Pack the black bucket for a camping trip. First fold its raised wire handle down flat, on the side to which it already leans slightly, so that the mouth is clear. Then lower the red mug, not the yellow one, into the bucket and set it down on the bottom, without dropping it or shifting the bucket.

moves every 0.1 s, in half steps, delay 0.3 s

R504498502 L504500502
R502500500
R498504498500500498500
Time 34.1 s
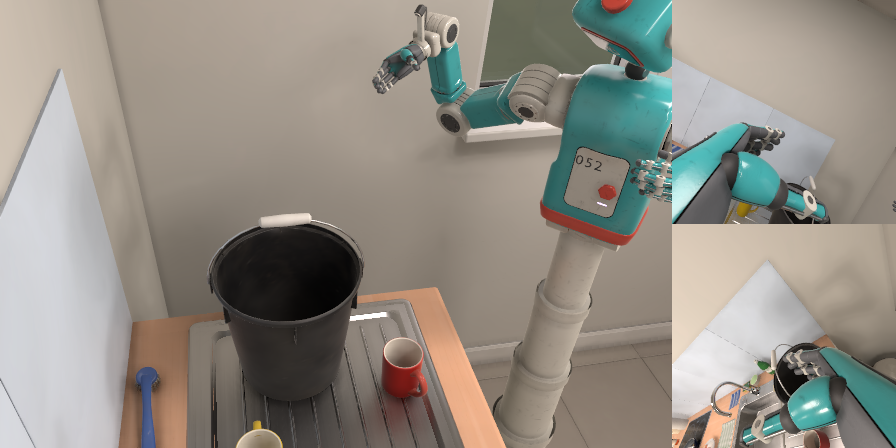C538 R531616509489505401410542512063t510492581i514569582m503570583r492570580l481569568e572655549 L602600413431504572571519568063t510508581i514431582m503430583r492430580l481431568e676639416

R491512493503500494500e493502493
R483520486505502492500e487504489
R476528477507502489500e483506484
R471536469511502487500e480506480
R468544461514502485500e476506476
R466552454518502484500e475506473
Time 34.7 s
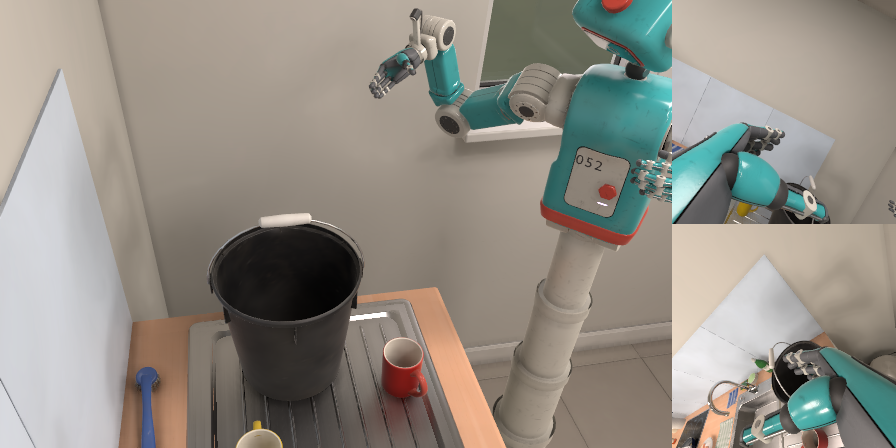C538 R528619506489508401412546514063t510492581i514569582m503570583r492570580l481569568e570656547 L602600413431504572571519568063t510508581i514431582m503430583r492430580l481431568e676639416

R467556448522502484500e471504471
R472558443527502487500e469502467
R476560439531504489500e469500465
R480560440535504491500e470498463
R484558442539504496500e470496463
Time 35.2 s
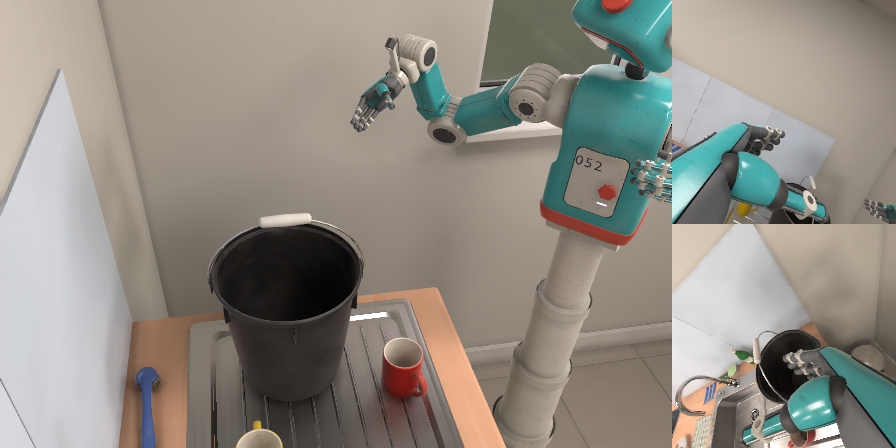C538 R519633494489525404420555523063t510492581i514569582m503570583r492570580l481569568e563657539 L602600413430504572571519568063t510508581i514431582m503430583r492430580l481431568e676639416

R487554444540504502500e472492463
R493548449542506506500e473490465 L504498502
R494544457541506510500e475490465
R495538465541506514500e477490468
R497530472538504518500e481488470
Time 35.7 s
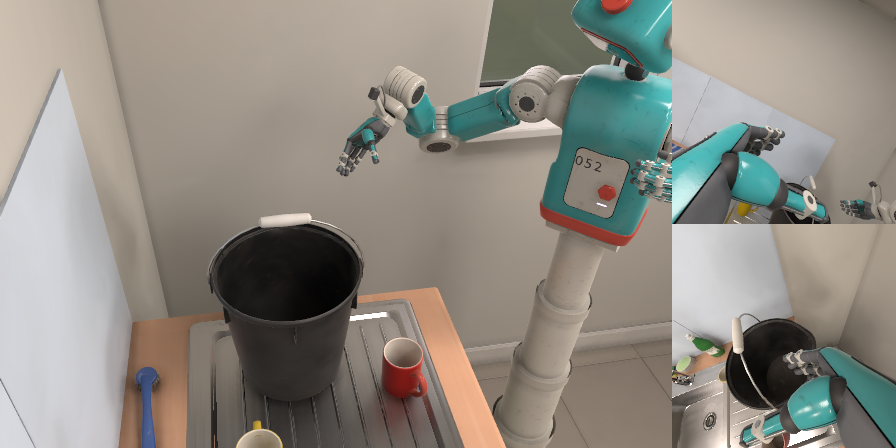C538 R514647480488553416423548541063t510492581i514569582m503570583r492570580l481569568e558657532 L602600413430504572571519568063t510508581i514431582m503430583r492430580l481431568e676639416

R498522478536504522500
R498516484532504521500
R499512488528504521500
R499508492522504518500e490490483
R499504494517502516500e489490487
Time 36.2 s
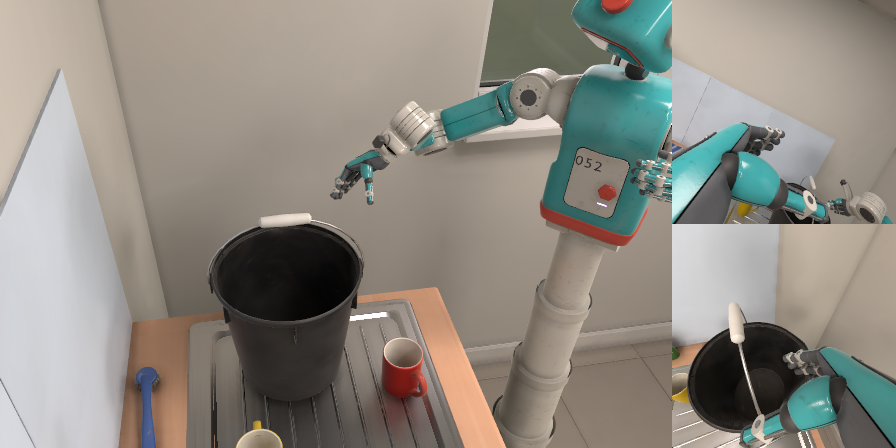C538 R511658471473577443421516559063t510492581i514569582m503570583r492570580l481569568e552653523 L602600413431504572571519568063t510508581i514431582m503430583r492430580l481431568e676639416

R500502498513502513500
R502500500507502509500
hold
hold
hold
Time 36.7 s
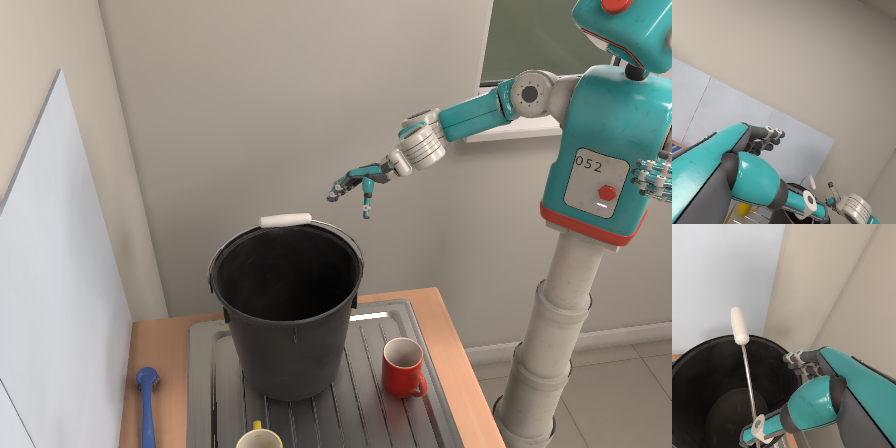C538 R510660469460581457422494562063t510492581i514569582m503570583r492570580l481569568e550652521 L602600413431504572571519568063t510508581i514431582m503430583r492430580l481431568e676639416

hold
hold
R504498504
R506498505
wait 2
R500502502t500501500i500499500m500499500r500499500l500499500
R498508498502500500500t500507502i500496501m500498500r500496500l500497502
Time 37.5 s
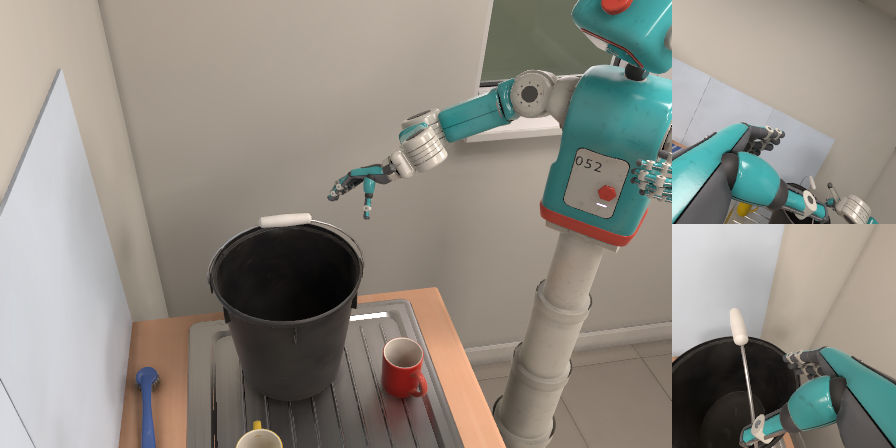C538 R510659469459581457422493562063t510492581i514569582m503570583r492570580l481569568e550652521 L602600413431504572571519568063t510508581i514431582m503430583r492430580l481431568e676639416

R496514496t500503501m500496500
R495518493t500511502i500494501r500494500l500496502
R493520491502498502500t501524501i500488502m500494501
R491522489t500501499i500496499m500495500r500495500l500497501
R491520489t500495498i500500499m500495500r500496500l500497501
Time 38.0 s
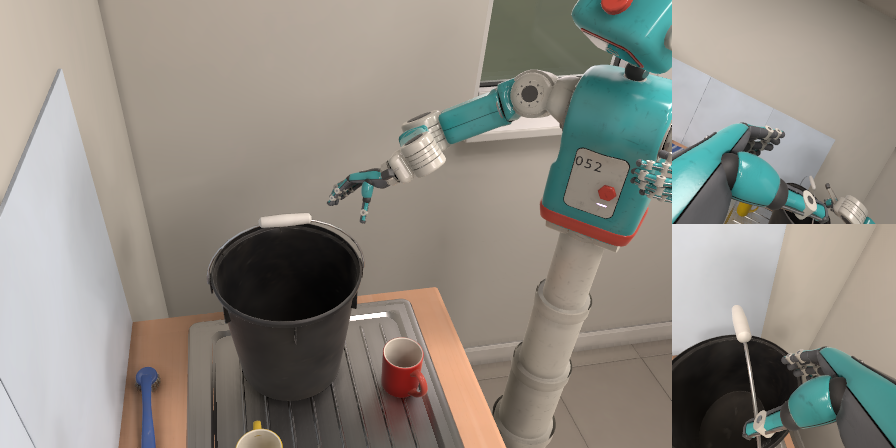C538 R509662468459581458422493562060t510497583i514566583m503567583r492566580l481566569e550653520 L602600413431504572571519568063t510508581i514431582m503430583r492430580l481431568e676639416

R493520491t500491498i500502498m500496499r500495500l500494502
R493520491502500500500t500500499i500497500m500495500r500495500
R493520487506498501500t500504500i500495500m500495500r500495500l500494501
R496518481512496503500t500505500i500494500m500495500r500495500
R500516476519494506500t500505500i500495500m500495500r500495500l500496500
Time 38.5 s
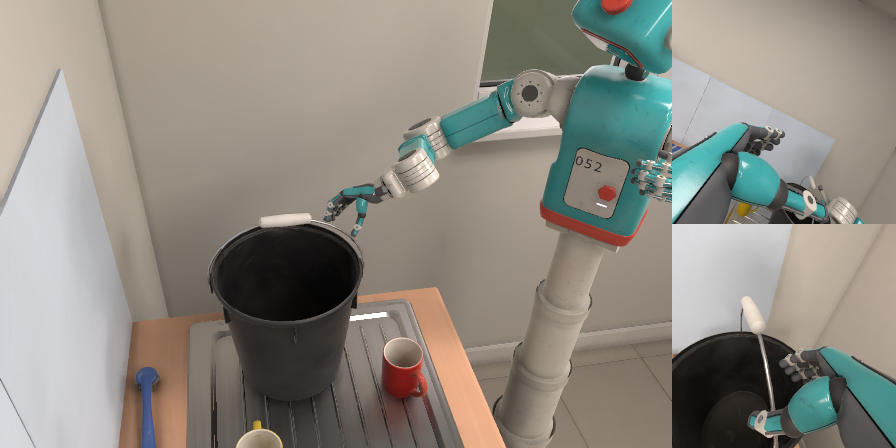C538 R507667465459581459421491561048t510502582i514560583m503560583r492558580l481559572e551655518 L602600413431504572571519568063t510508581i514431582m503430583r492430580l481431568e676639416

R505514470527492509500t500504500i500495500m500495500r500495500l500496500
R510514465531490511500t500504500i500495500m500495500r500495500l500496500
R510516463533490511500t500504500i500501500m500495500r500495500l500496500
R510518463531490511500t500504500i500502500m500495500r500495500l500496500
R510522465529492511500t500504500m500496500l500497500
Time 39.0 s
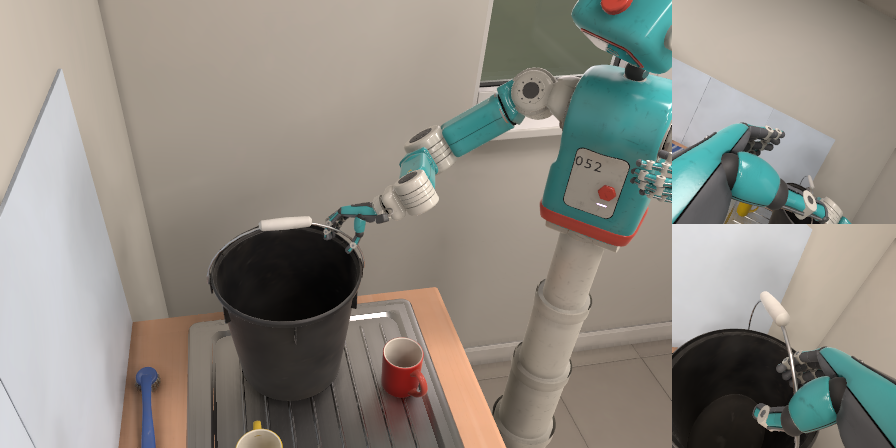C538 R506672459457585471419478555033t510509582i514551583m503552583r492551580l481552572e552656511 L602600413431504572571519568063t510508581i514431582m503430583r492430580l481431568e676639416

R509526467525492509500t500502500
R509528471523494506500t500511497i500493499m500498499r500498500l500497500
R509528475521494506500t502525491i500485497m500494498r500498500
R508528479519494506500t504535481i499479493m500490496
R508526483515494508500t504527484
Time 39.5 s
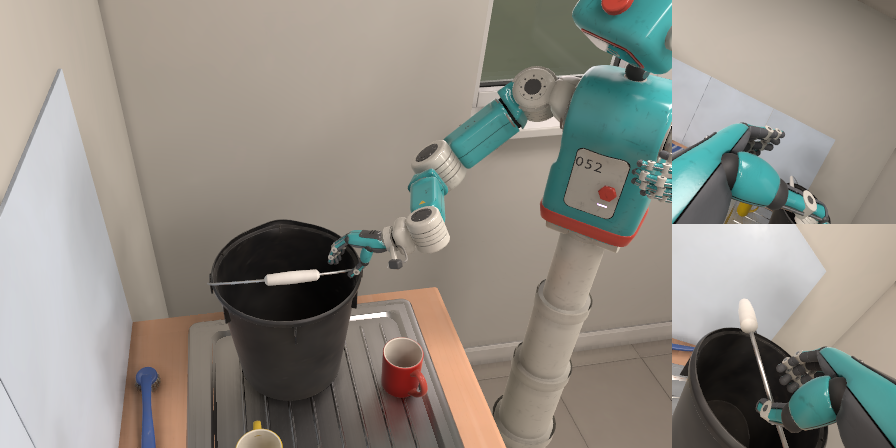C538 R508679449450586490418458539026t510513582i514552583m503545583r492545580l481547572e554658499 L602600413431504572571519568063t510508581i514431582m503430583r492430580l481431568e676639416

R507526487514496505500t498483507i500506503m500505502r500502500l501502500
R505524488512498505500i502506503
R505518492510498505500l500501500
R504512498t500490502i501502501
R504506502502500500500t500495500
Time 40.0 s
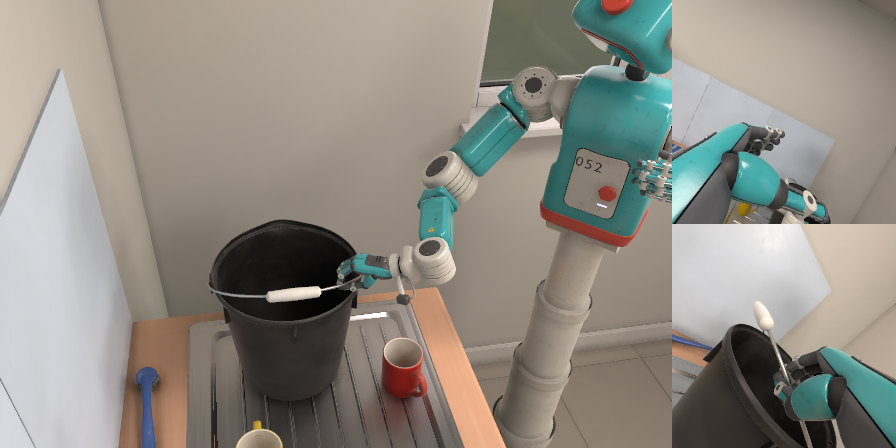C538 R509686444446584501420448528001t511530578i513542582m503540581r492544580l482546572e558659490 L602600413431504572571519568063t510508581i514431582m503430583r492430580l481431568e676639416

Rt500498500
Rt500501499
Rt500502500
Rt500502500
hold
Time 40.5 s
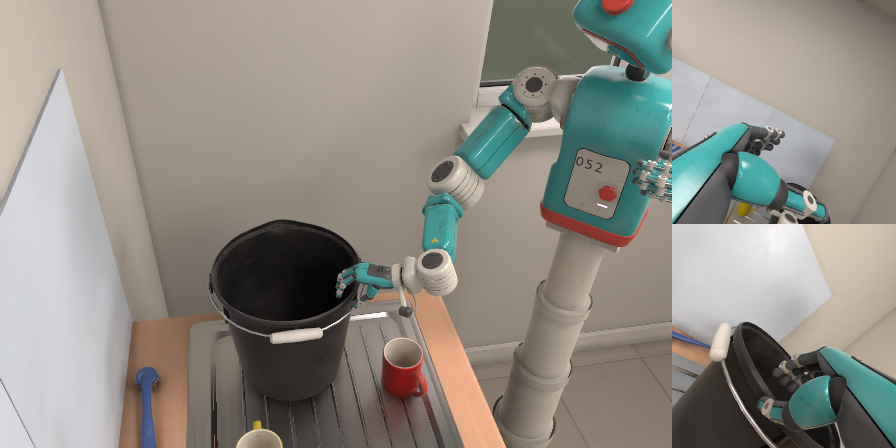C538 R510689442444583504420445526020t510515582i514545583m503545583r492545580l482546572e560659487 L603600413431504572571519568063t510508581i514431582m503430583r492430580l481431568e676639416

hold
R499496506
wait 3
R508496501500498500500t500499500m500501500r500501500l500501500
R515492495500494498500t500497500i500503499m500503500r500503500l500503500
R527488493503486494500e493496509
R541486496505478490500t500496500i500504500m500504500r500504500l500504500
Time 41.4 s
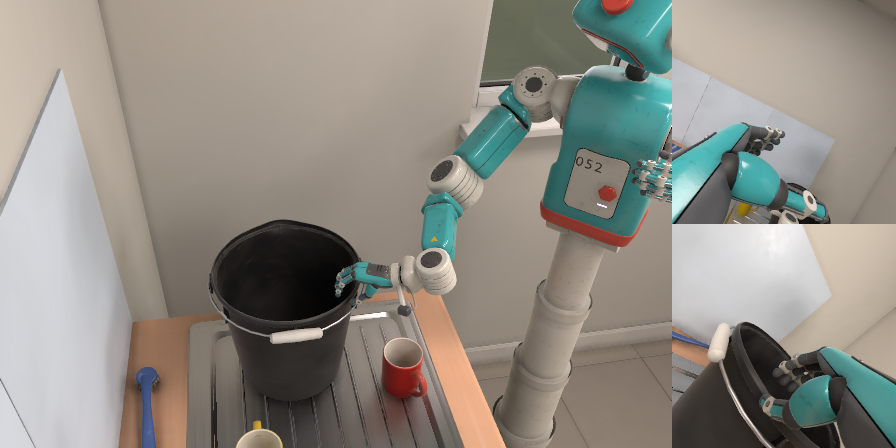C538 R509688442444583504420445526018t510517582i514545583m503545583r492545580l482546572e560659487 L602600413431504572571519568063t510508581i514431582m503430583r492430580l481431568e676639416

R553488509507470487500
R564494523508462485500t500497500i500503500m500503500r500503500l500503500
R567498533508458483500
R569502535510456483500t500498500i500502500m500502500r500502500l500502500
R565506535510454481500r500501500
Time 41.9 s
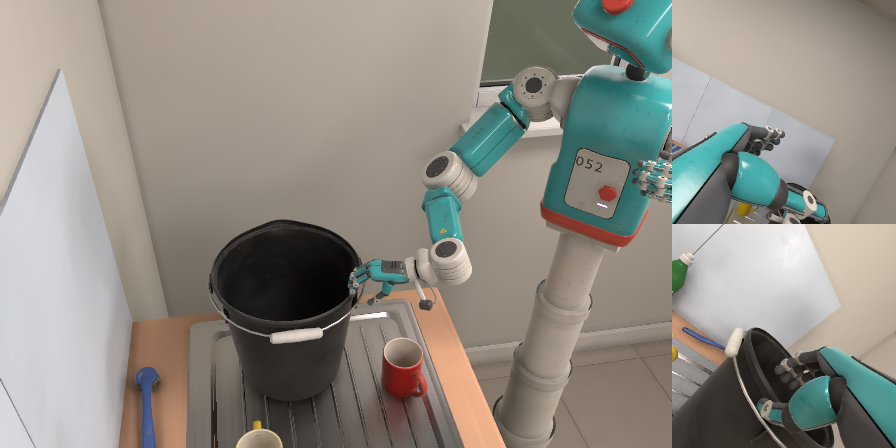C538 R518686441450586499414450512027t510513582i514549583m503549583r492550580l481551572e558660493 L602600413431504572571519568063t510508581i514431582m503430583r492430580l481431568e676639416

R561510532510454481500
R553514529510454481500
R547516529510456481500
R544518526508458483500e486472541
R540516524508462485500
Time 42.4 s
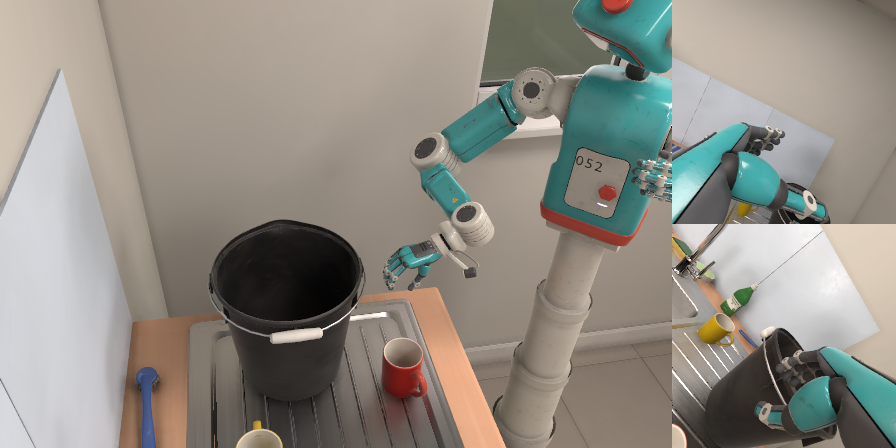C538 R535687449467594490411465472032t510510582i514552583m503552583r492552580l481553572e554660511 L602600413431504572571519568063t510508581i514431582m503430583r492430580l481431568e676639416

R528512519505472488500
R519506512503482492500
R509502507502492496500
hold
hold
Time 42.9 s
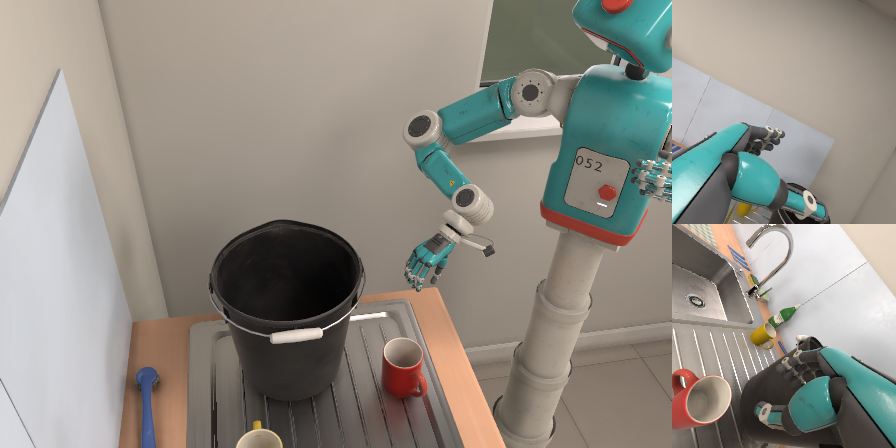C538 R546692455484598488422480440032t510510582i514552583m503552583r492552580l481553572e551654522 L602600413431504572571519568063t510508581i514431582m503430583r492430580l481431568e676639416

hold
hold
hold
R502500500
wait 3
R502502502 L502502502
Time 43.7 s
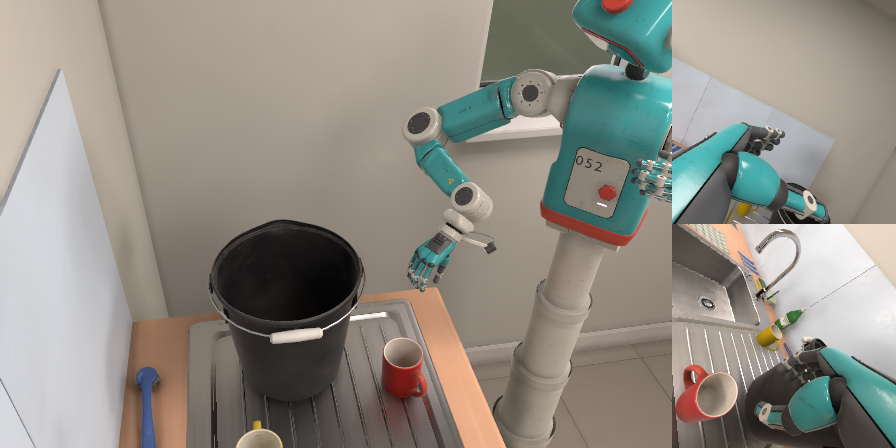C538 R547692455486598489424483437032t510510582i514552583m503552583r492552580l481553572e551653522 L602600413431504572571519568063t510508581i514431582m503430583r492430580l481431568e676639416

R502512502e508524501 L502512502e488520499
R502526502e512546503 L502526502e484538498
R500540502e514560503 L502540504e486552499
R500550502e516564504 L502550504e488558501
R502550502e516562504 L502550502e490556501
R502544502e512556501 L502544502e492550499
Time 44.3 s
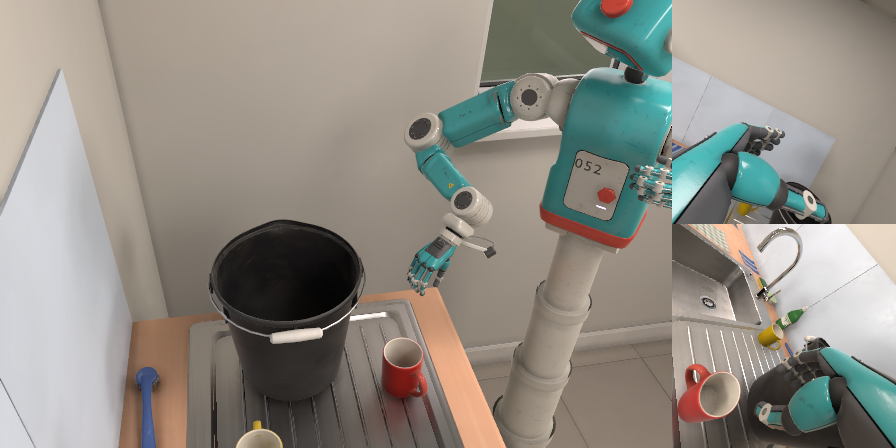C538 R547695455486598489424483437032t510510582i514552583m503552583r492552580l481553572e553658523 L602603413431504572571519568063t510508581i514431582m503430583r492430580l481431568e675643416

R502540502e508552501 L502540504e492546497
R502540502e508552501 L502540504e492546497
R502540502e508552501 L502540502e492546497
R502542502e510554501 L502542502e492548499
R502540502e510554501 L502542504e492548499
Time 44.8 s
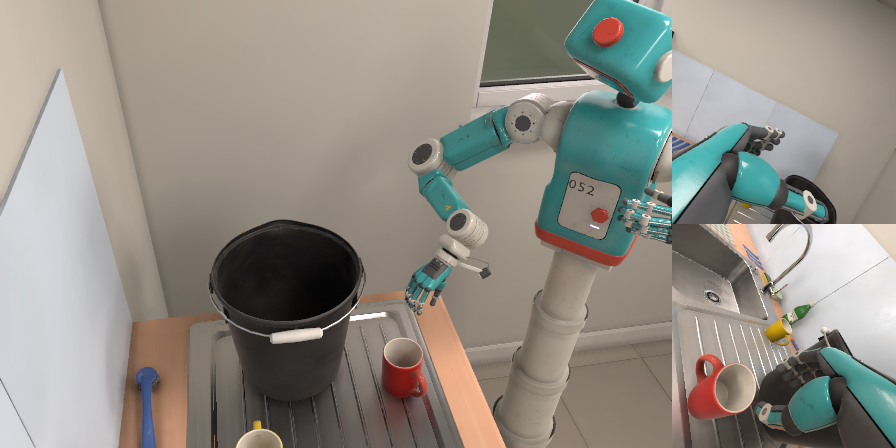C538 R547709455487598489424483437032t510510582i514552583m503552583r492552580l481553572e556676524 L602616413430504572571519568063t510508581i514431582m503430583r492430580l481431568e673659416

R502538502e510554499 L502540504e492546497
R502540502e512556499 L502540502e492546497
R502540502e514558499 L502540502e490546497
R500534502e514558499 L502534502e488544497
R500522502e514550497 L502522504e488534495
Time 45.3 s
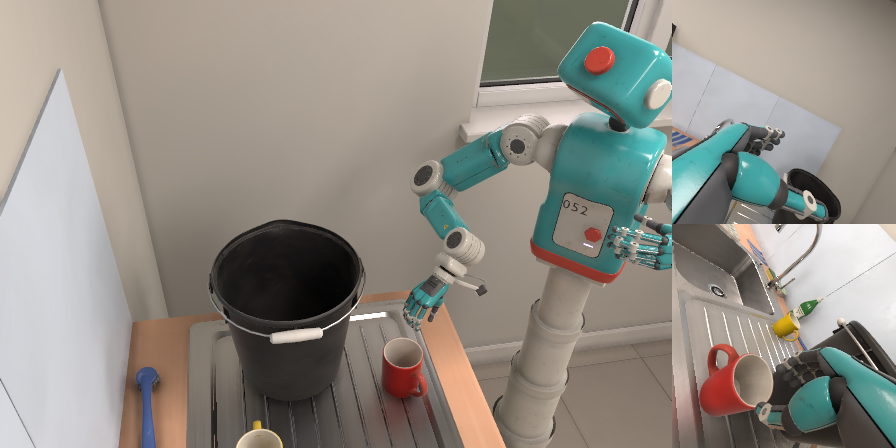C538 R547720455486598489424483437032t510510582i514552583m503552583r492552580l481553572e559690524 L602628413431504572571519568063t510508581i514431582m503430583r492430580l481431568e672671416

R502510502e514532497 Le490518497
Re508512499
hold
hold
hold
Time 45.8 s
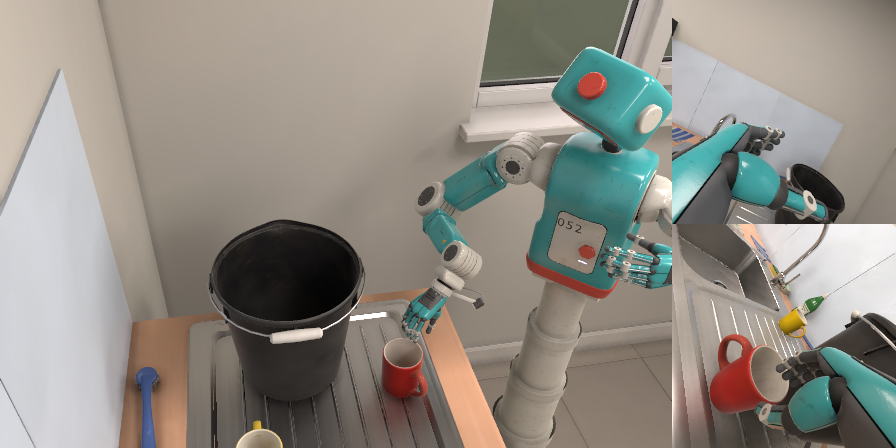C538 R547726455487598489424483437032t510510582i514552583m503552583r492552580l481553572e563700524 L602634413430504572571519568063t510508581i514431582m503430583r492430580l481431568e670678415

R500508502 L502500502
R498516502i500499500m500499500
R498526502
R496534502t500502500r500498500l500498500
R498534502t501509499i499496500m500498500
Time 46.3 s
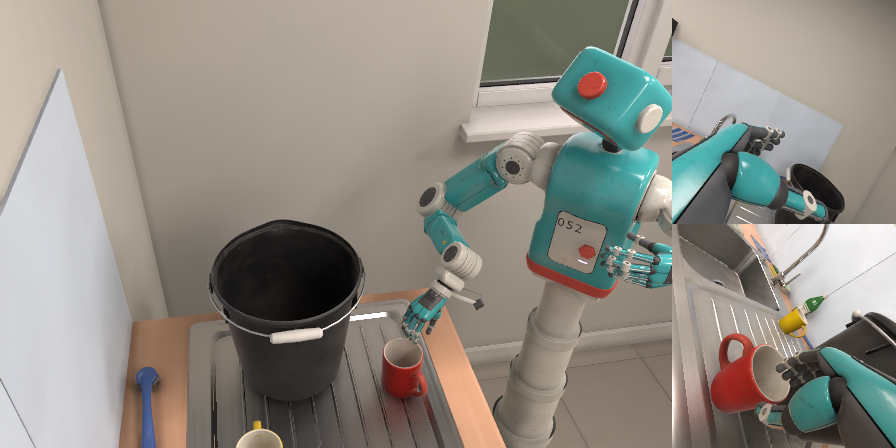C538 R547727455486598489424483437032t510510582i514552583m503552583r492552580l481553572e563700524 L602634413431504572571519568063t510508581i514431582m503430583r492430580l481431568e670678415

R500528502t500501500i500499500m500499500r500497500l500498500
R502520502t500509498i500494499m500497499
R502514502t500498500i500500499m500499500r500499500
Ri500501500
Rt500496501l500499500
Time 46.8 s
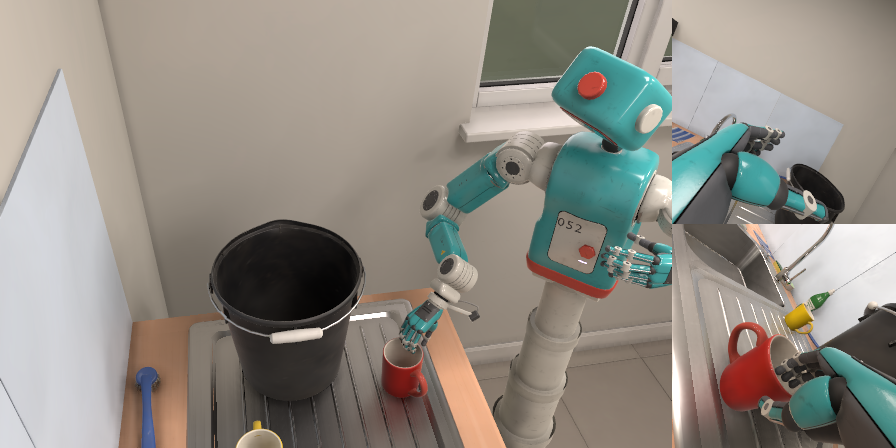C538 R546735455487598489424483437025t510514582i514549583m503550583r492550580l481551572e565701525 L602634413431504572571519568063t510508581i514431582m503430583r492430580l481431568e670678415

hold
Rt500504500i500496500m500495500r500495500l500501500
Rt500505500i500495500
Rt500505500i500495500m500495500r500495500
Rt500504500i500495500m500495500r500495500
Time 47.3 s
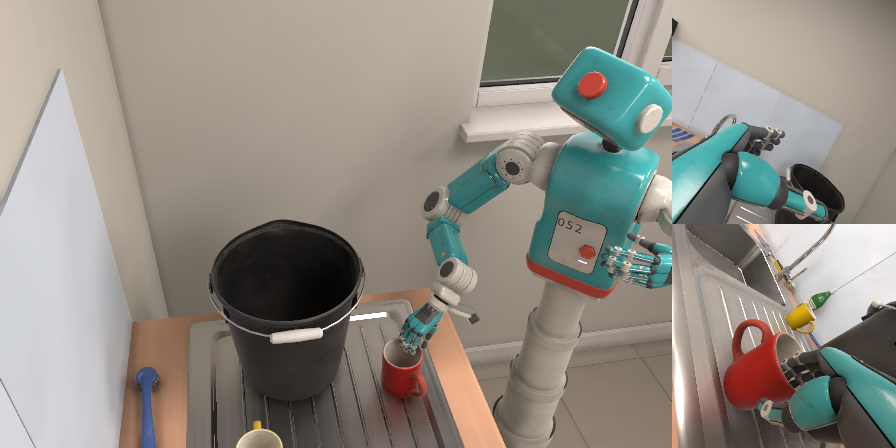C538 R546736455486598489424483437025t510513582i514549583m503549583r492549580l482551572e566702524 L602634413431504572571519568063t510508581i514431582m503430583r492430580l481431568e670678415

Rt500504500i500495500m500495500r500495500
Rt500504500i500495500m500495500
Rt500504500i500495500m500495500r500500499l500501500
Rt500504500i500494500m500495500
Rt500504500i500499500m500495500
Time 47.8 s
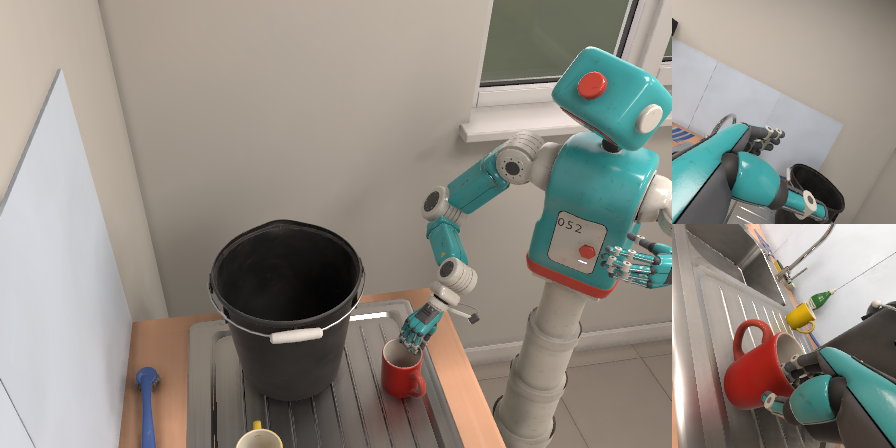C538 R546736455486598489424483437009t510521582i514540583m503540583r492541581l482552572e566702524 L602634413431504572571519568063t510508581i514431582m503430583r492430580l481431568e670678415

Rt500505500m500495500l500501500
Ri500500499m500499499
Rt501514494i499489496m500495497r500499500
Rt503525484i498481491m501491494r500497499l500499500
Rt505532475i498477487m501487492r500496499
Rt505530477i498478488
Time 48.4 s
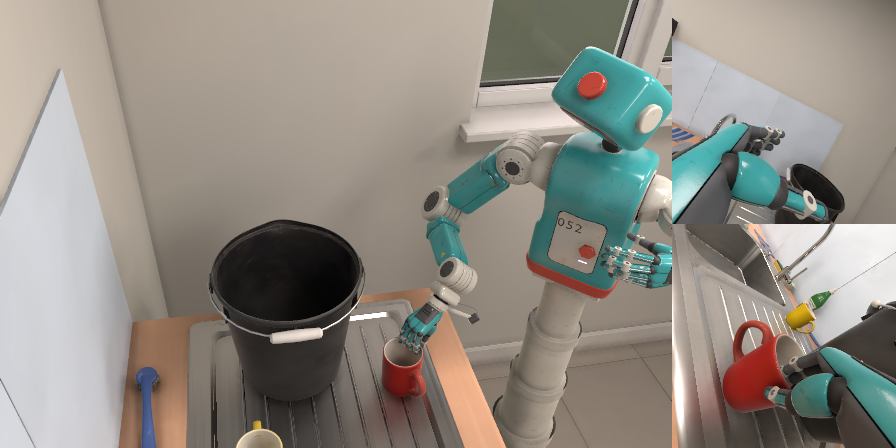C538 R546736455486598489424483437001t510526583i514538583m502536584r492542580l482554572e566702525 L602634413431504572571519568063t510508581i514431582m503430583r492430580l481431568e670678415

Rr500497499l500499500
R500488500i498478487
R500474502l500499500
R500456502
R500444502498500500500
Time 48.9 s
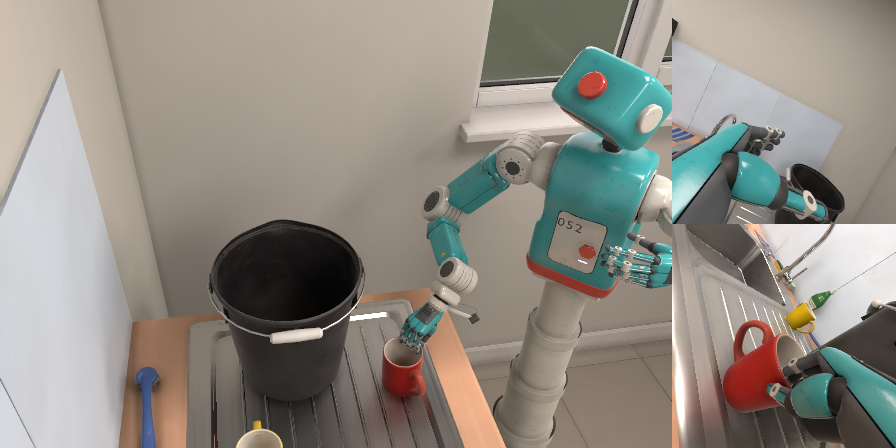C538 R546736455486598489424483437000t512528581i514537583m503535583r492539579l482552572e566702524 L602634413431504572571519568063t510508581i514431582m503430583r492430580l481431568e670678415

R502448502
R504460502500498500500t502528479i498477486l500499500
R502476502
hold
hold
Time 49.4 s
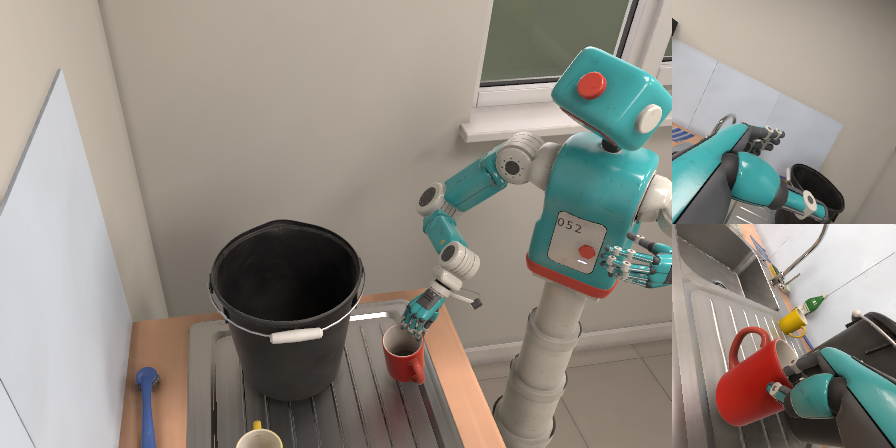C538 R546726455487598488424483437000t512529581i514537583m503534582r492539579l482552572e563700524 L602634413431504572571519568063t510508581i514431582m503430583r492430580l481431568e670678415

hold
R502486502
R502468502
R502440502498502502500
R502418502498504502500
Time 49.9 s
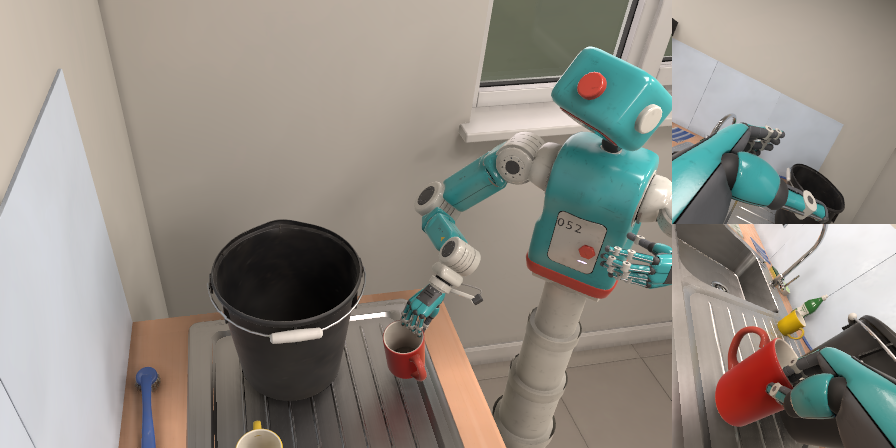C538 R546724455487599489425483437000t512528581i514537583m503534582r492539579l482551572e562699524 L602634413431504572571519568063t510508581i514431582m503430583r492430580l481431568e670678415

R502402502498506502500
R502394502500506502500
R502388502498508504500
R502384500498508504500t502529479r501497499l500499500e452448433
R500384500498506504500e432396457
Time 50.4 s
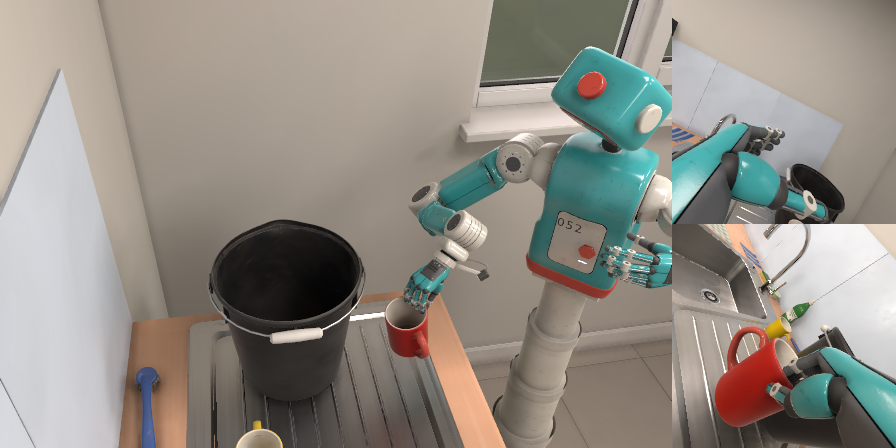C538 R546705455486598488423482439000t512528581i514537583m503534582r492539579l482551572e558696520 L602634413431504572571519568063t510508581i514431582m503430583r492430580l481431568e670678415

R493386505500508504500e431362487
R475392512500508502500t501529479l500498500e455374506
R458398514e478404514
R442410516498504500500e490432523
R428426517498506500500l500498500e495444528
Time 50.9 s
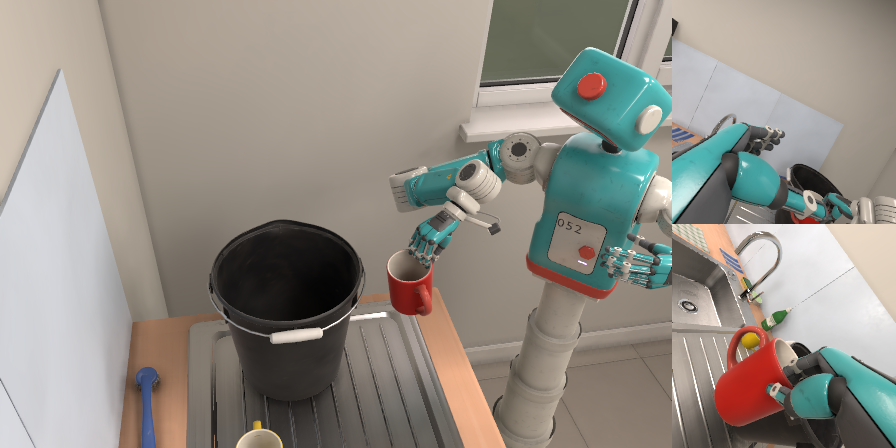C538 R545676455483598489419479445000t511528581i514537583m503534582r492539579l482550572e544677508 L602634413431504572571519568063t510508581i514431582m503430583r492430580l481431568e670678415

R414450519500510498500e500460524
R403470520502514496500
R397486522502518496500
R393494521502518496500
R395506522502516498500
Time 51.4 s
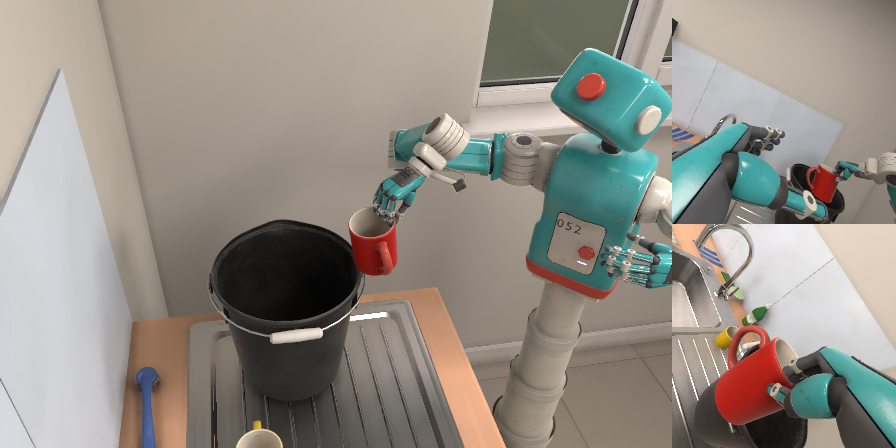C538 R523658459485598491415482451000t511528581i514537583m503534582r492539579l482548572e541657515 L602634413431504572571519568063t510508581i514431582m503430583r492430580l481431568e670678415

R399520520502512498500
R410540519502508500500
R422558516502504500500t501528480r500497499l501498500
R445578509502504496500
R468592501503504490500
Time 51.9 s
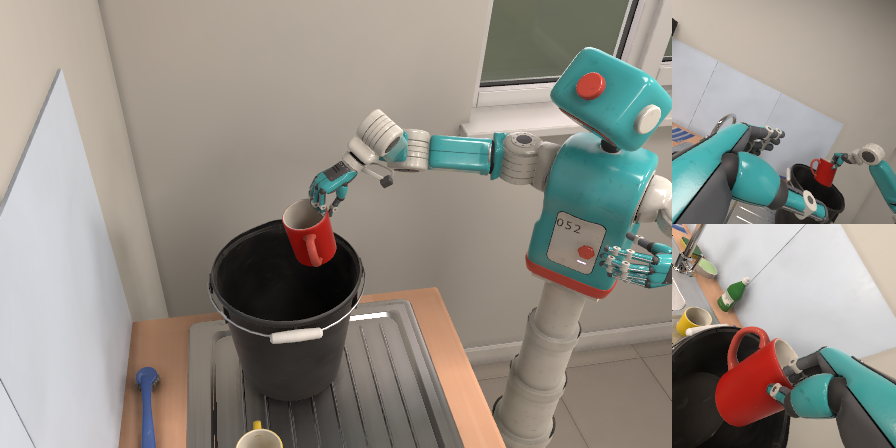C538 R496662465488599494409487462000t511528581i514537583m503534582r492539579l482548572e541658513 L602634413431504572571519568063t510508581i514431582m503430583r492430580l481431568e670678415

R489602493505506486500
R501604490508506485500
R507600489508504483500
R507594491506502484500
R507588493505502486500
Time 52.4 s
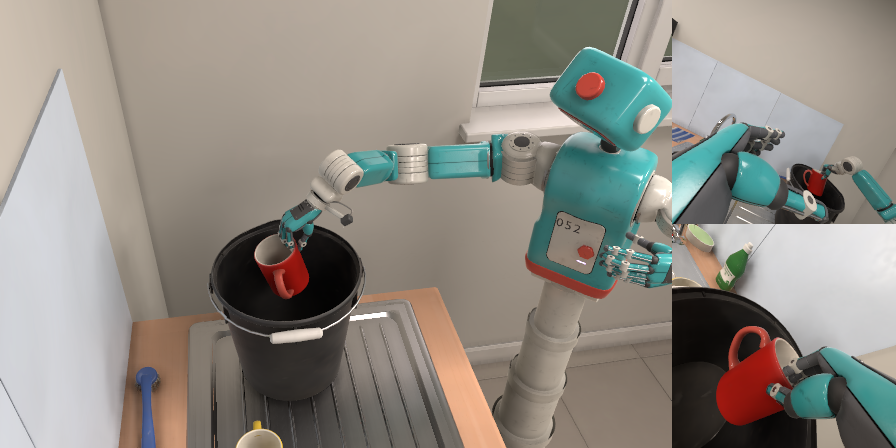C538 R487686465498600499406497466000t511528581i514537583m503534582r492538579l482547572e541665510 L602634413431504572571519568063t510508581i514431582m503430583r492430580l481431568e670678415

R507580495505500486500
R507558495503500488500
R506536497503500494500
R506516499
R506502503500500500500
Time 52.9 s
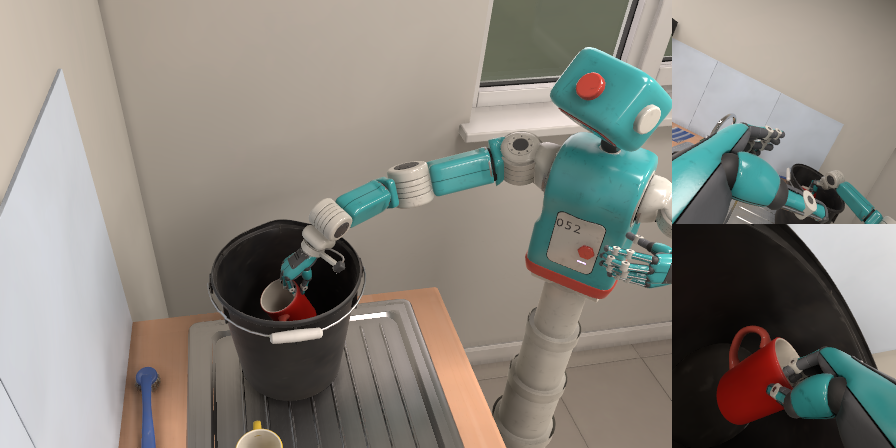C538 R488707463510599504406511467000t511528581i514537583m503534582r492538579l482547572e543671503 L602634413431504572571519568063t510508581i514431582m503430583r492430580l481431568e670678415

Rm500489494r500496498l499499500
hold
R508496501
hold
hold
